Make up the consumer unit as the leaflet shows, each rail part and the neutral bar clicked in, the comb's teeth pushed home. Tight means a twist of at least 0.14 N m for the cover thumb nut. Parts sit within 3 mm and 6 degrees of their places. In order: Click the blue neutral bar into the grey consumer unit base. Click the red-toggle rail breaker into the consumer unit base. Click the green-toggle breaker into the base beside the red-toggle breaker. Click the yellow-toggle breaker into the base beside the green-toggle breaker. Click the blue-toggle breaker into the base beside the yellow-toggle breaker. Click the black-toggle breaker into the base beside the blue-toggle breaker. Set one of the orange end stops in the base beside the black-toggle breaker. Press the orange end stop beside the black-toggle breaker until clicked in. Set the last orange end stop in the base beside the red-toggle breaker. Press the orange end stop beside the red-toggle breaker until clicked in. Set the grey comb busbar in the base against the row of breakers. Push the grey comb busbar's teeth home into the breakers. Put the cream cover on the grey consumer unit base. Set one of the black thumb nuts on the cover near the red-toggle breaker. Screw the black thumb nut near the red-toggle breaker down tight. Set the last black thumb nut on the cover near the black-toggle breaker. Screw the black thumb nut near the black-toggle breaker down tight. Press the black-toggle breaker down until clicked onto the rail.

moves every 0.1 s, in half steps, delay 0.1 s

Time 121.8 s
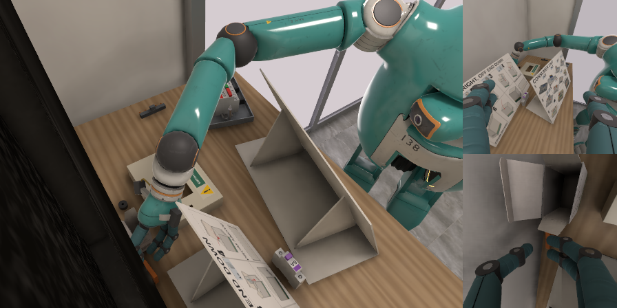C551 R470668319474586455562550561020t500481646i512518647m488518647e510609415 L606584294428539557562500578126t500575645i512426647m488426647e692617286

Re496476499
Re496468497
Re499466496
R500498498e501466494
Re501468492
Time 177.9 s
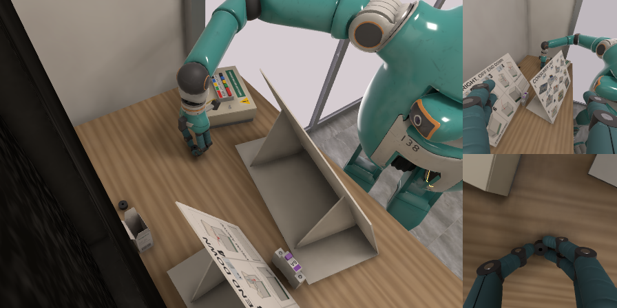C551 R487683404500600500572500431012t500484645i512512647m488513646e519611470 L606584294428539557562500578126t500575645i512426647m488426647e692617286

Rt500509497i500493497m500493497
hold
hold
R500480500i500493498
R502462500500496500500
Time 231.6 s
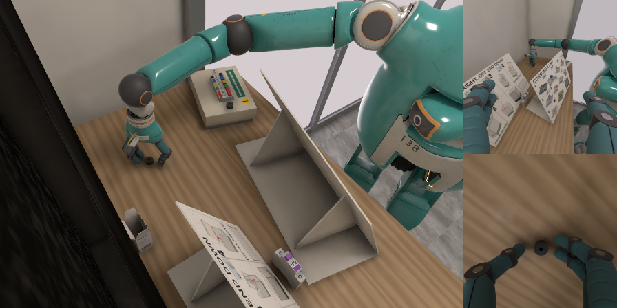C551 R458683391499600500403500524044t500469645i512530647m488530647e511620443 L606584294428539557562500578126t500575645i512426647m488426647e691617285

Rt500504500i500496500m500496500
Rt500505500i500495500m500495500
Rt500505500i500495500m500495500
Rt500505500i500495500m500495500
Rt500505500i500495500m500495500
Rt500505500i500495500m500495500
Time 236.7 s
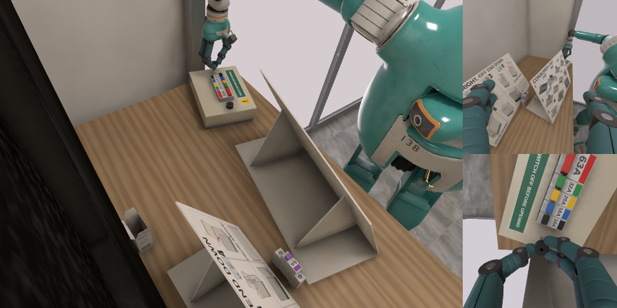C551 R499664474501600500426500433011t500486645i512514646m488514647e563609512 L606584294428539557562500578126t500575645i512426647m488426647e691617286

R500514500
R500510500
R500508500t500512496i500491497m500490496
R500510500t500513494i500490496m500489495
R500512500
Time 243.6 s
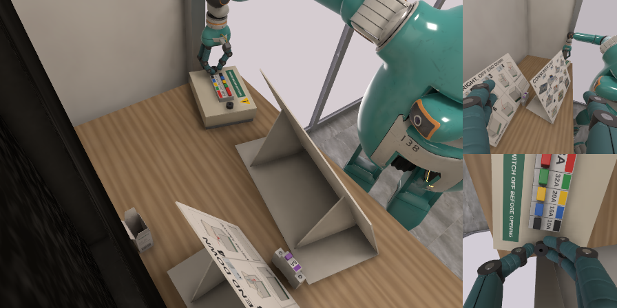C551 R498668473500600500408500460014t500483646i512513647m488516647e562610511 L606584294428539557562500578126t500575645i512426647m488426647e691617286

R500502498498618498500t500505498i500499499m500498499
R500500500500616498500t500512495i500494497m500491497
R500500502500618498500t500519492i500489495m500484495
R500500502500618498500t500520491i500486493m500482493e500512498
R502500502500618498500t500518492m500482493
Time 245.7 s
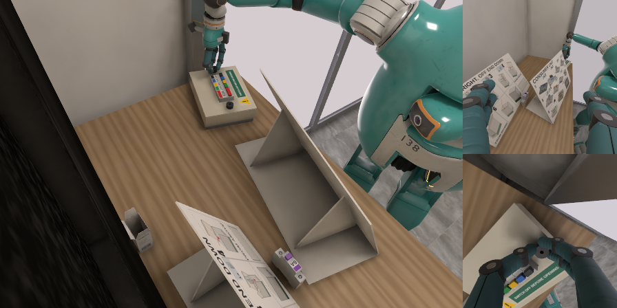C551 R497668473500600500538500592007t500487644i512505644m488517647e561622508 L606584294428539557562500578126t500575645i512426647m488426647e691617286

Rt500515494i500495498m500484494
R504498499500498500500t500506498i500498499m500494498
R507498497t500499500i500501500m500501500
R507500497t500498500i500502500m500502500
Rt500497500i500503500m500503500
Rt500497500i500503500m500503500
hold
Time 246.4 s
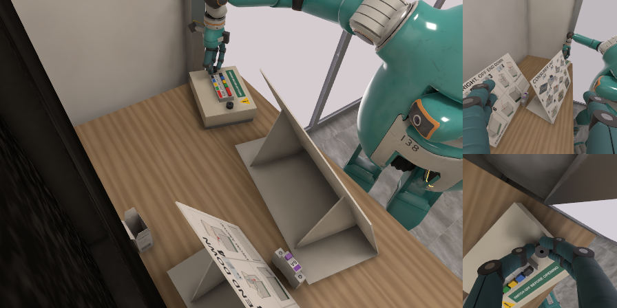C551 R497668473500600500538500593012t500484645i512508645m488519647e562622508 L606584294428539557562500578126t500575645i512426647m488426647e691617286

Ri500502500m500500499
Rt500500499m500498500
Ri500501499
R504498499500496498500
R502494498500474500500
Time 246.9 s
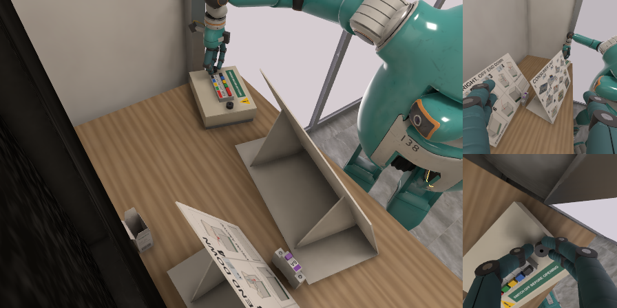C551 R497668473500600500538500593015t500483644i512511645m488520647e562622508 L606584294428539557562500578126t500575645i512426647m488426647e691617286

R500490498500446500500
R500488498500418500500i500498499
R498490498500396502500i500497499
R500494498500386502500i500497499
R502498500500384502500t500499501i500504501
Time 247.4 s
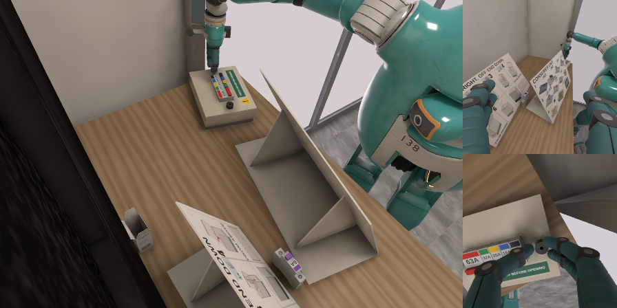C551 R497666472500600500479500598015t500483644i512511644m488519647e561618509 L607584294428539557562500578126t500575645i512426647m488426647e691617286

R502500500500382500500t500498501i500506502
R502500500502384502500i500507502
R502500500502384502500i500505502
R504500501500382502500t500499501
R502504500500384500500i500502501
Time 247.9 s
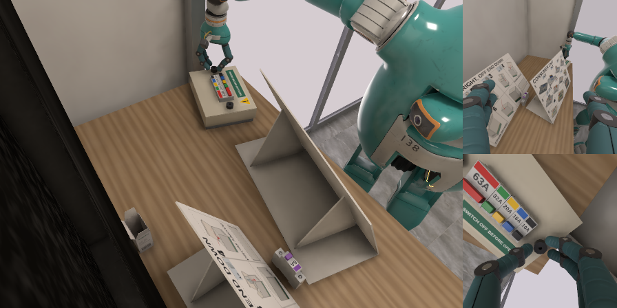C551 R498666472500600500403500524020t500481645i512517646m488519647e562613511 L606584294428539557562500578126t500575645i512426647m488426647e691617286

R501508504502388500500t500502500i500497500m500496499e501482504
R501512504500406502500t500505500i500495500m500494500e502486502
R502512502500438502500t500505500
R500508500500510500500t500500501i500495500m500495500
R498502498500580498500t500499500i500495500m500501500
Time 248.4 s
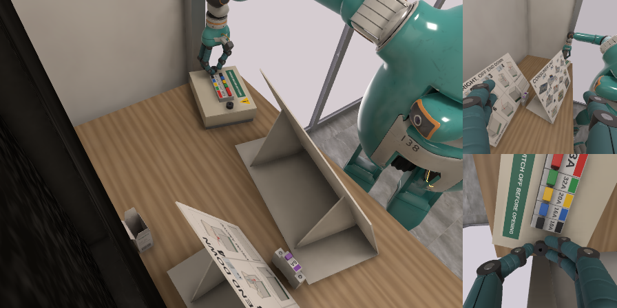C551 R498668473500600500421500438014t500483646i512514647m488515647e562610511 L606584294428539558562500578126t500575645i512426647m488426647e691617286

R498502498498612498500i500495500
R498502498498616500500t500503499i500500499m500498499
R498500498500616498500t500511496i500496498m500492497
R498500500500616498500t500518493i500491496m500485495
R498500502500618498500i500489495m500484494
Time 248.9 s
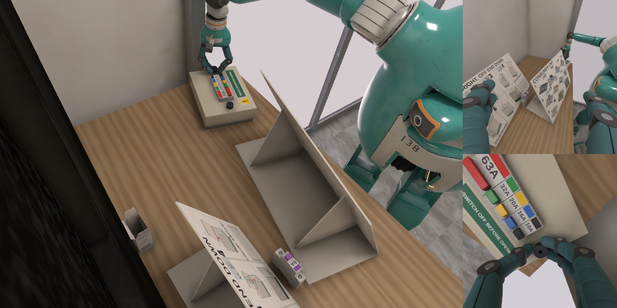C551 R498668472500600499404500528012t500484646i512510646m488516647e562615510 L606584294428539557562500578126t500575645i512426647m488426647e691617286

R498500502500620498500i500491496
R498500502498618498500t500517492i500492496m500482493
R498500502498616500500t500519491i500491496m500481492
R500500502500618500500m500480492e500498500
R500500502500614498500t500520490e499484504
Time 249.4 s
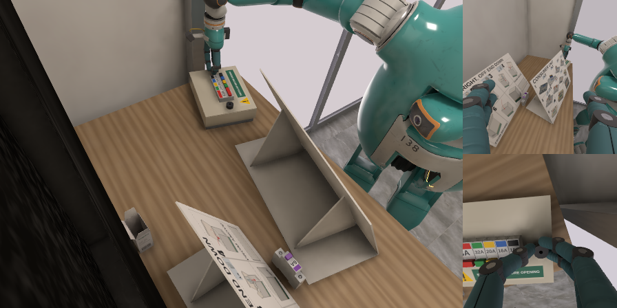C551 R497669473500600499482501598008t500486645i512506644m488515647e561621509 L606584294428539557562500578126t500575645i512426647m488426647e691617286

R500498500500572498500
R500498498500526500500
hold
Rt500519491m500479491
Rt500515493i500494497m500483493
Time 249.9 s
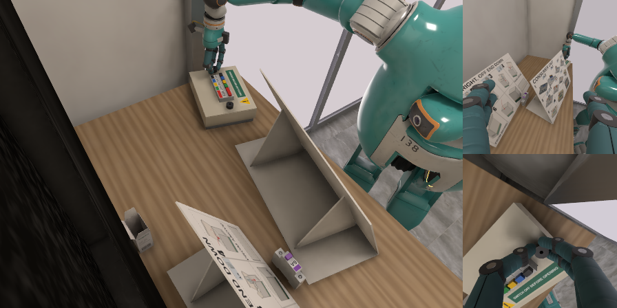C551 R497668473500600500537500593009t500486645i512507645m488516647e561619509 L606584294428539557562500578126t500575645i512426647m488426647e691617285

Rt500506498i500498499m500493498
Rt500499500i500501500m500501500
R500498498t500498500i500502500m500502500
Rt500497500i500503500m500503500
Rt500496500i500503500m500503500
Ri500503500m500503500
Rt500499500i500503500
Rm500500499
Rm500499500
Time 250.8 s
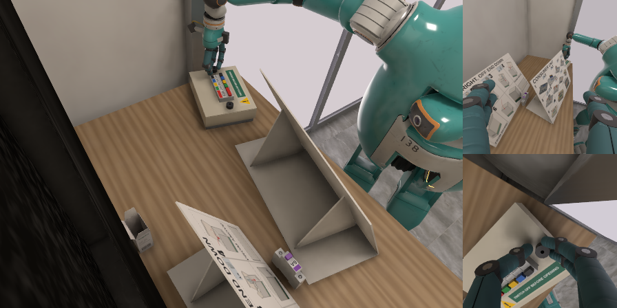C551 R497668473500600500537500593018t500481645i512510645m488521647e561619509 L606584294428539557562500578126t500575645i512426647m488426647e691617285

R502498500500496500500i500502500m500499500
R502494500500476500500
R500490500500448500500
R500488498500418502500
R500490498500396502500i500503501
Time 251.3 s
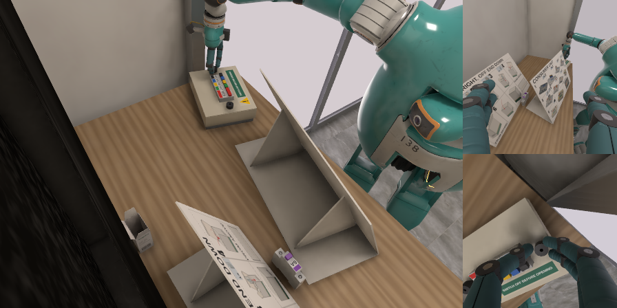C551 R497667473500600500510500600018t500482645i512512645m488520647e561618509 L606584294428539557562500578126t500575645i512426647m488426647e691617285

R502496498500386502500t500499500i500504501m500499500
R502500498502384502500i500505501
R502500498502384500500i500504501e497478504
R502500500500382500500t500499500i500503501m500499499
R504500503500384502500
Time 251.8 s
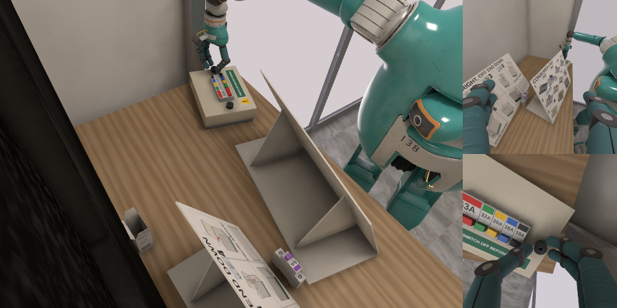C551 R497666472500600500416500555020t500481645i512517646m488520647e561612510 L607584294428539557562500578126t500575645i512426647m488426647e691617285

R504500501500384502500
R502504500500382502500
R502508502502386502500t500503500i500498500m500497500
R501512504502406500500t500505500i500496500m500496500e504508501
R502512502500440500500e501524496
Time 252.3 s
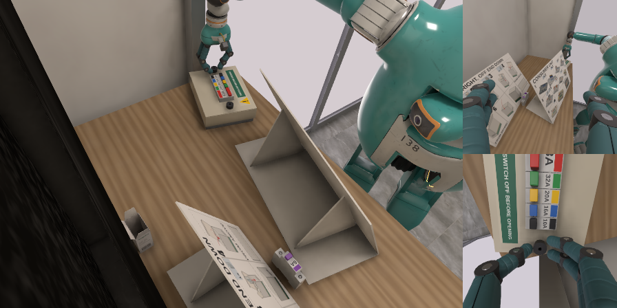C551 R498667473500600500412500452019t500481645i512518646m488518646e562610511 L606584294428539557562500578126t500575645i512426647m488426647e691617286

R500508500500510500500t500499500i500496500m500496500
R498502498500578500500i500496500m500501500
R497500495498610498500i500496500
R496502497498616498500i500496500e498510498
R498502500500616498500i500496500
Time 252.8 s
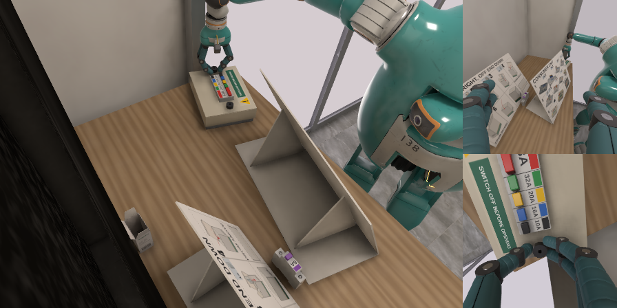C551 R498668472500600499400500495016t500481646i512512646m488517647e562615510 L606584294428539557562500578126t500575645i512426647m488426647e691617286

R498500500500616498500i500496500
R496500499500618498500i500496500e497514495
R498500502500618498500i500496500
R498500502500618500500t500503499i500499499m500498499
R498500502500618500500t500510496i500494496m500492497e501516496
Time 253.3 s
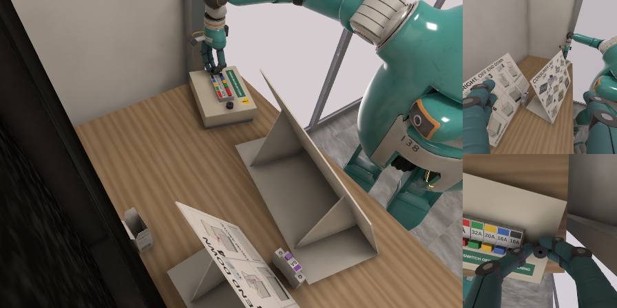C551 R497668472500600499451501587013t500482645i512506646m488517646e561618509 L606584294428539557562500578126t500575645i512426647m488426647e691617286

R500500502500618498500t500518492i500489494m500485495e500508498
R500500502498612498500t500519492i500487494m500483494
R500498502500572500500
R502498500500526500500i500491496m500482493
Rt500517492i500495497m500481492
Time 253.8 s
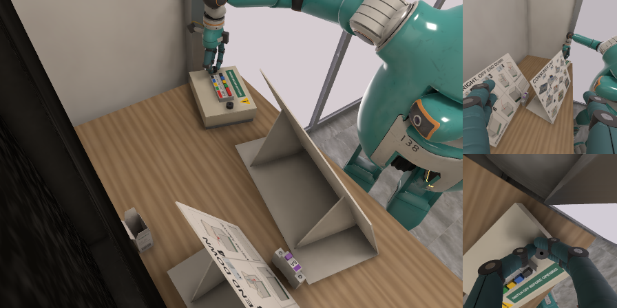C551 R496669473500600500536500593004t500487644i512499643m488517646e561622508 L606584294428539557562500578126t500575645i512426647m488426647e691617286

Ri500496499m500480492
R500500500500500500500
hold
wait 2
Rt500515493i500497498m500482493
R502498500t500507497i500499499m500492497
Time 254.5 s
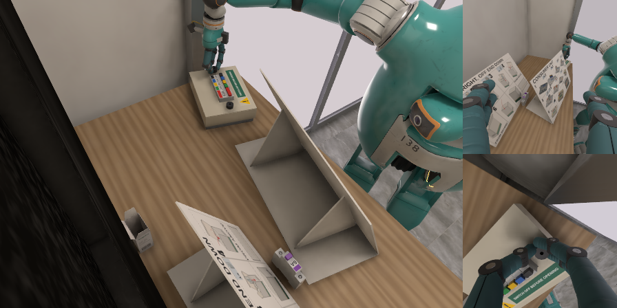C551 R496669473500600500537500593004t500487644i512499643m488517646e561623508 L606584294428539557562500578126t500575645i512426647m488426647e691617286

Rt500499500i500501500m500501500
Rt500498500i500502500m500502500
Rt500497500i500503500m500503500
Rt500497500i500504500m500504500
Ri500504501m500503500
Rt500499500i500505501m500501500
R502498498500498500500t500501500m500497500
R502494498500480500500i500505501
R502490498500454500500
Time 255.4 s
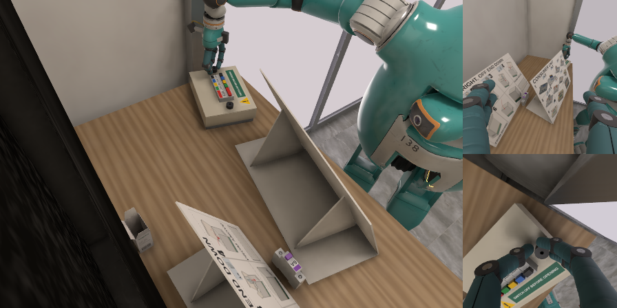C551 R496668473500600500535500594012t500483644i512503643m488520647e561623508 L606584294428539557562500578126t500575645i512426647m488426647e691617286

R502488498500424502500
R501488496500398502500
R501494496502386502500i500499500
R502498498502382502500i500501500
R504500499500384500500t500498501i500509502
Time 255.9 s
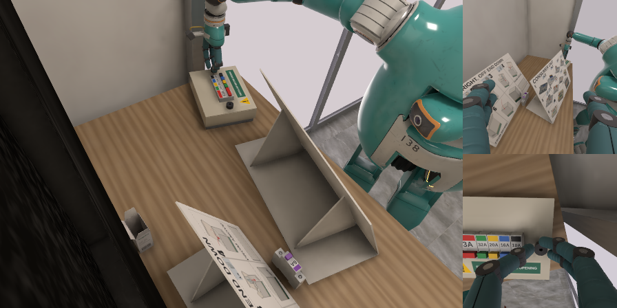C551 R497666472500600500452500588012t500483644i512507644m488518646e561618509 L606584294428539557562500578126t500575645i512426647m488426647e691617286

R504500499500384500500i500511502
R504500501500382502500t500497501i500510502
R504500501500384502500
R504504503500382502500
R502508502502384502500t500501500i500499500m500499500e503480505
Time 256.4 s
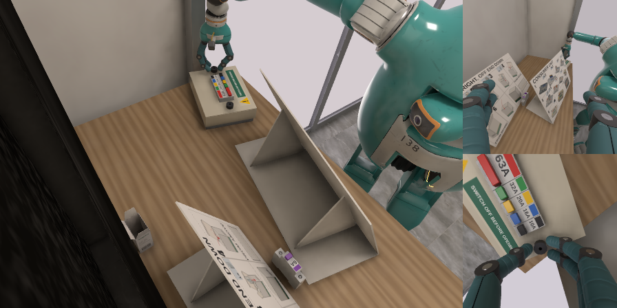C551 R498666472500600499400500496020t500481645i512517646m488518646e562613511 L606584294428539557562500578126t500575645i512426647m488426647e691617286

R501510504502402502500t500505500i500496500m500495500
R502510502500428500500
R500508500500494500500t500499500i500496500m500495500
R498506498500568500500t500498500i500496500m500501500
R496504497498608498500i500496500m500501500
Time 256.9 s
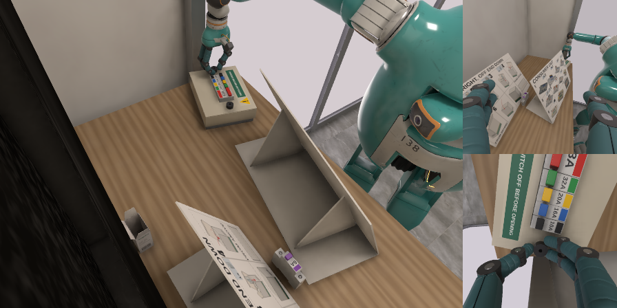C551 R498668473500600500414500449016t500482646i512514646m488515647e562611511 L607584294428539557562500578126t500575645i512426647m488426647e691617285

R496502497498616498500i500496500
R496500497500616498500i500495500m500499500
R496498499500616498500i500495500
R496500501500616498500i500495500
R496500501500618500500t500502499i500499499m500497499
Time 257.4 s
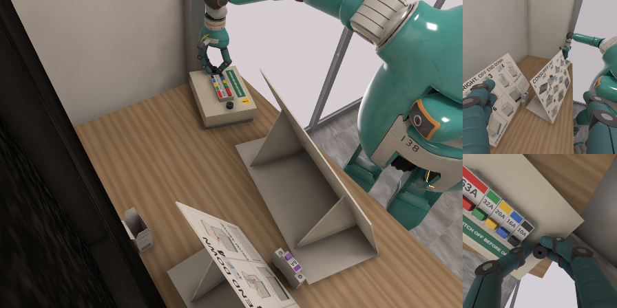C551 R497669472501600500416501554014t500481646i512507647m488517647e561616510 L606584294428539557562500578126t500575645i512426647m488426647e691617285

R498500502500618500500t500510496i500495497m500491497
R496500499498618500500t500517493i500490494m500486494
R498500502498618498500t500519492i500488494m500483493e498506498
R497500504500616498500t500511496i500495498m500486495e499486504
R500500502500582498500t500510496i500499500m500484494
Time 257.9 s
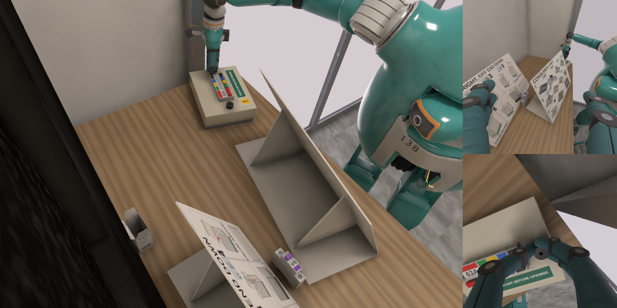C551 R496669473500600499511501599004t500486644i512499642m488516647e561621508 L606584294428539557562500578126t500575645i512426647m488426647e691617285

R500500500500534500500i500502502
Rt500511495m500483493
Rt500513494i500499500m500481492
R500500500500500500500i500498499m500482493
Rt500506498i500499500m500492498
Rt500499500i500501500m500501500
Rt500498500i500503500m500502500
Rt500497500i500504500m500503500
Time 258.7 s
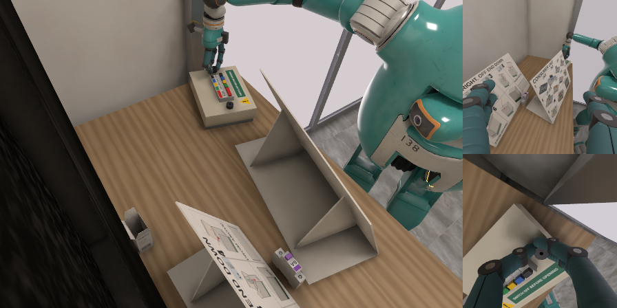C551 R496669473500600500537500593005t500486644i512499643m488517647e561620509 L606584294428539557562500578126t500575645i512426647m488426647e691617286

R500500498t500496500i500505501m500503500
Ri500505501m500503500
Rt500500499i500505501
Rt500502500i500505501
Rt500502500i500505501m500499500
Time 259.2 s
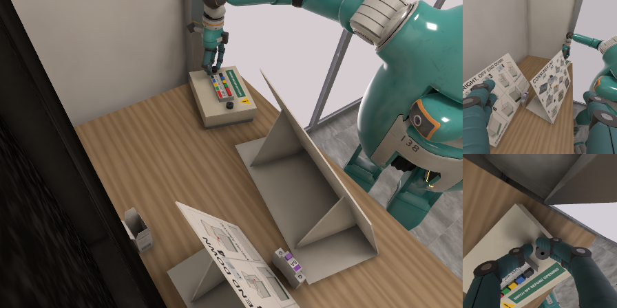C551 R496669473500600500537500593013t500482644i512503643m488521647e561620509 L606584294428539557562500578126t500575645i512426647m488426647e691617286

hold
R500496500500482500500i500503501
R500490500500454500500
R502488498500424502500
R502490498500400502500i500498500
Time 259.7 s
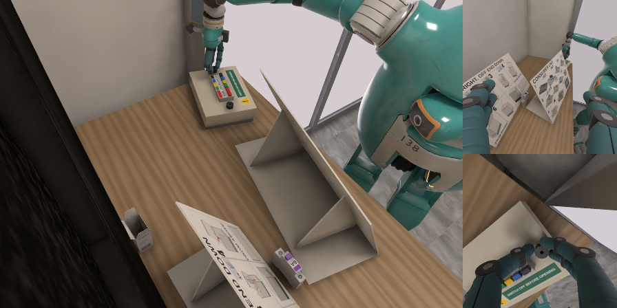C551 R496668473501600500521500598014t500483644i512508644m488521647e561618509 L606584294428539557562500578126t500575645i512426647m488426647e691617286

R502494498500386502500t500499500i500501500m500499500
R502498498500382502500i500504500e501474506
R502500498502382502500t500498501i500509502
R504500499502382502500t500498501i500509502m500499499
R504500499500384500500t500498501i500507502
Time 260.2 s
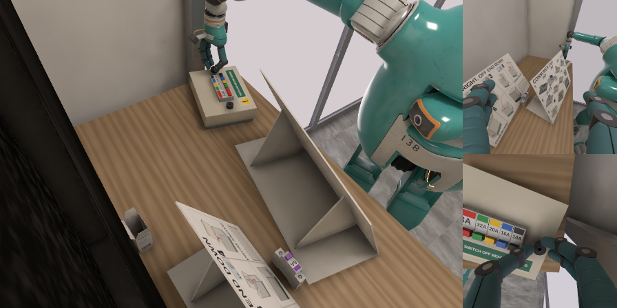C551 R497666472500600500426500567016t500482644i512511644m488520647e561612511 L606584294428539557562500578126t500575645i512426647m488426647e691617286

R504500501500384500500i500504501
R504504503500384502500
R504508503500384502500t500501500i500499500m500499500
R502510502502402502500t500504500i500496500m500496500
R502510502502430500500e502516498
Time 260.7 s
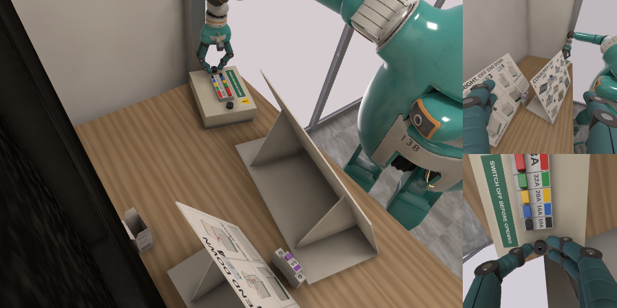C551 R498667473500600499407500463020t500481645i512517646m488519646e562610511 L606584294428539557562500578126t500575645i512426647m488426647e691617286

R500508500500494500500t500499500i500496500m500496500e501532494
R496504497498566500500i500496500m500496500
R496502497498606498500i500496500m500501500
R496500497500616498500i500496500e496508497
R498500500500618498500i500496500
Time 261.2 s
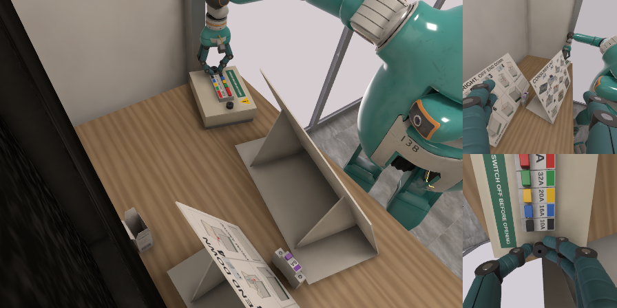C551 R498669472500600499402500479016t500481645i512512646m488515647e562615510 L606584294428539557562500578126t500575645i512426647m488426647e691617285

R498500500500618498500i500496500
R496502499500618498500i500495500e497514495
R496502501500618498500i500498500
R498500502498618500500t500508497i500495498m500493498
R497500504500618500500t500516494i500491495m500487495e501516496
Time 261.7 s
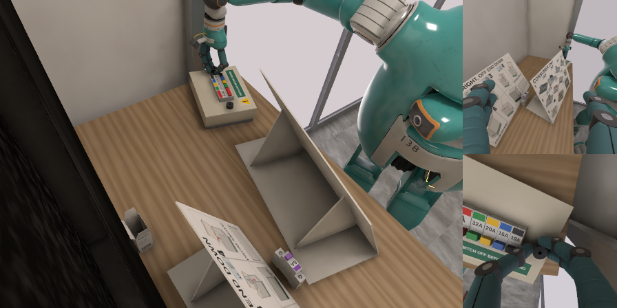C551 R497669472501600500438501579013t500482645i512505646m488517647e561619509 L606584294428539557562500578126t500575645i512426647m488426647e691617285

R499500504500616498500t500520491i500487493m500483493e498506498
R499500504500616498500t500515493i500491495m500486494
R500500502500582500500t500516493m500484494
R500498502500534500500i500497499m500482493
R500498500t500517492m500481492
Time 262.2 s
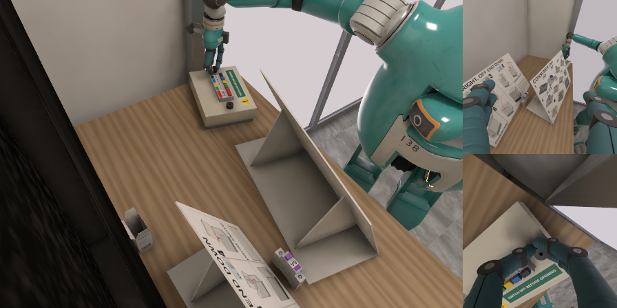C551 R496669473500600500534500594004t500486644i512498642m488516646e561623508 L606584294428539557562500578126t500575645i512426647m488426647e691617286

hold
R500500500500500500500t500515493m500482493
Rt500507497i500499499m500492497
R500498500t500499500i500501500m500501500
Rt500498500i500502500m500502500
Rt500497500i500503500m500503500
Rt500497500i500504500m500503500
hold
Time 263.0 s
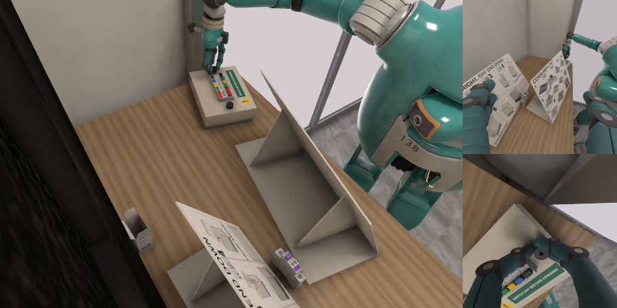C551 R496669473500600500537500593010t500483644i512501643m488519646e561623508 L606584294428539557562500578126t500575645i512426647m488426647e691617286

Rt500500499m500501500
Rt500502500i500503501m500498500
R502496500500482500500i500503501
R502490498500454500500
R503488496500424502500
R503490496500400502500i500501500
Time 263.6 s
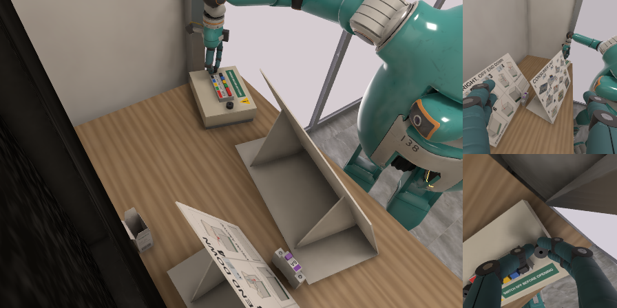C551 R496668473501600500513500599011t500483644i512505644m488519647e561621508 L606584294428539557562500578126t500575645i512426647m488426647e691617286

R503492496500386502500
R503496496500382502500i500499500
R504500499502382502500t500499501i500509502
R504502499502382502500t500497501i500512502
R504500501500384500500i500511502e503476507
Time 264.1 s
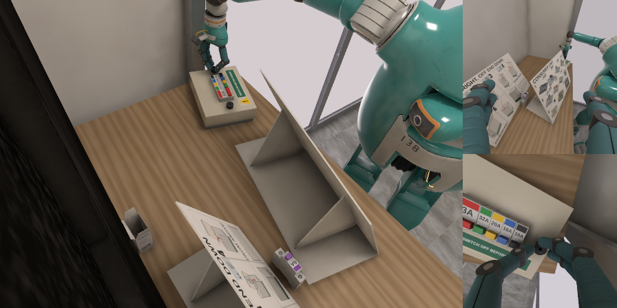C551 R497666472500600500419500558013t500483645i512508644m488519647e561616510 L606584294428539557562500578126t500575645i512426647m488426647e691617286

R504500501500384500500i500507501
R502504502500382502500t500498500i500504501
R502508502500384502500t500501500i500501501m500498500
R502510502502402502500t500504500i500497501m500495500
R502512502502430500500
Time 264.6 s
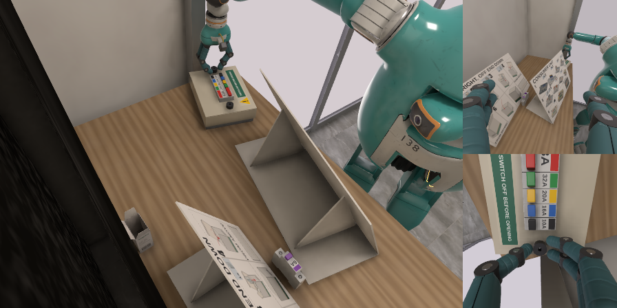C551 R498667473500600499411500455019t500481645i512518646m488518647e562611511 L606584294428539557562500578126t500575645i512426647m488426647e691617286

R500508500500492500500t500499500i500495500m500495500
R498504498498566500500i500495500m500500499
R496502497498606498500i500495500
R496500497500616498500i500495500
R498500500500618498500i500495500
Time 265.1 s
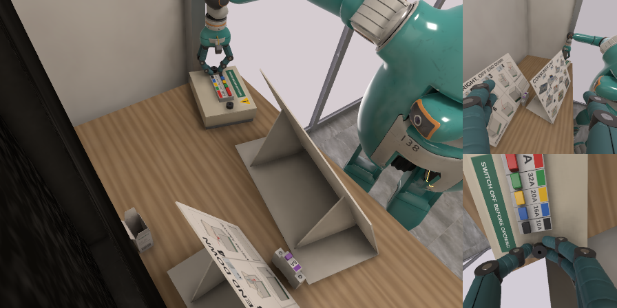C551 R498669472501600499400501490016t500481645i512511647m488516646e562613511 L606584294428539557562500578126t500575645i512426647m488426647e691617286

R496500499500618500500i500495500m500501501e497514495
R496500501500618498500t500502499i500499499m500500501
R496500501498616498500t500510497i500494497m500493498
R498500502498616500500t500517493i500489494m500486495
R498500502500616500500
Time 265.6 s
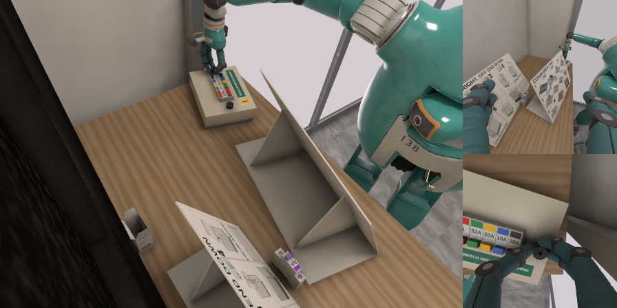C551 R497669472501600499448501585010t500483644i512505645m488516647e561618509 L606584294428539557562500578126t500575645i512426647m488426647e691617286

R497500504500618498500t500514495i500492497e498506498
R497500504500616498500t500514494i500497499m500484494e496488501
R500500502500582498500t500515494m500483493
R500500500500536500500t500516492i500498499m500481492
hold
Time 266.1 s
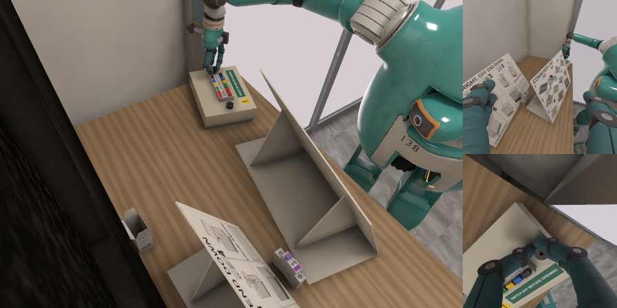C551 R496669473500600500536500593004t500486644i512499643m488517647e561620509 L606584294428539557562500578126t500575645i512426647m488426647e691617285

Rt500517492i500496499m500479491
Rt500515493i500497499m500481492
Rt500507497i500499499m500491497
R500498500t500499500i500501500m500501500
Rt500498500i500502500m500502500
Rt500497500i500503500m500503500
Rt500496500i500505500m500503500
Rt500497500
